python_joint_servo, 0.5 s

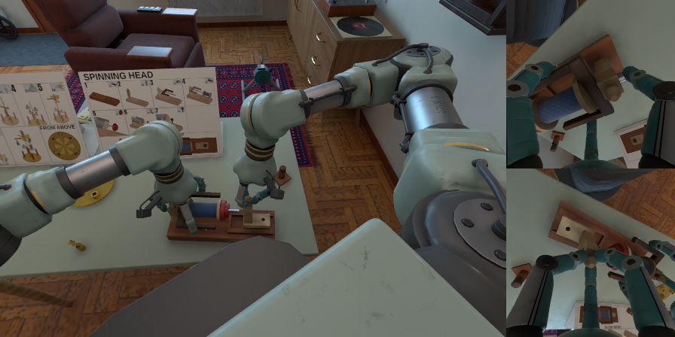R joints 81 56 -96 131 108 -86 45, 352 -197 913, -5 21 -98, 59 80 14, 13, tips 0 -13 146, 12 7 146, -13 8 146. L joints 73 5 -89 92 109 -109 -3, 437 -57 871, -2 0 -100, 57 82 -1, 109, tips 0 57 147, 57 -30 147, -57 -30 147. Torso joints 401. Base. Head -32 52. Camera 90 -43 1429, 52 -33 -79, -54 -84 0
right.servo_j([1.413, 0.983, -1.680, 2.287, 1.883, -1.495, 0.786])
right.gripper.move(0.013)
right.move_thumb(0.000, -0.013, 0.146)
right.move_index(0.012, 0.007, 0.146)
right.move_middle(-0.013, 0.008, 0.146)
left.servo_j([1.277, 0.091, -1.561, 1.604, 1.902, -1.903, -0.051])
left.gripper.move(0.109)
left.move_thumb(0.000, 0.057, 0.147)
left.move_index(0.057, -0.030, 0.147)
left.move_middle(-0.057, -0.030, 0.147)
torso.move(0.401)
base.move(0.000, 0.000, 0.000)
head.move(-0.566, 0.908)

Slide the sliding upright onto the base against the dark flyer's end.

right.servo_j([1.386, 0.988, -1.681, 2.269, 1.864, -1.476, 0.765])
right.gripper.move(0.000)
right.move_thumb(-0.001, -0.002, 0.140)
right.move_index(-0.004, -0.001, 0.136)
right.move_middle(0.002, 0.001, 0.137)
left.servo_j([1.277, 0.092, -1.560, 1.605, 1.903, -1.903, -0.052])
left.gripper.move(0.093)
left.move_thumb(0.000, 0.050, 0.147)
left.move_index(0.037, -0.024, 0.148)
left.move_middle(-0.037, -0.023, 0.148)
